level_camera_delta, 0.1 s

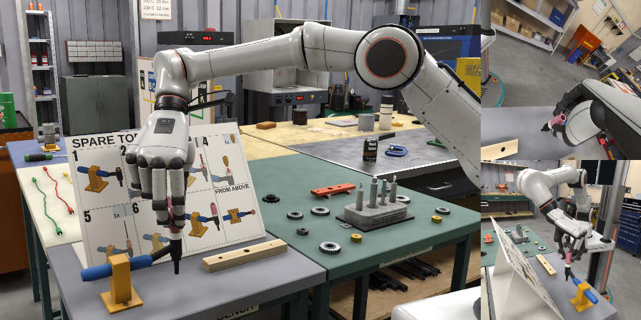R -119 310 779, 0 100 0, -9 0 -100, 16, tips 21 47 176, 34 84 178, 9 84 178, -15 60 80, -31 59 72. Base. Camera 459, 0 25 97, 100 -1 0

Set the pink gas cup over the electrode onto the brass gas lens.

R500503501500502500485t501512497i499494498m500494497r500500500l501500500 B500500500
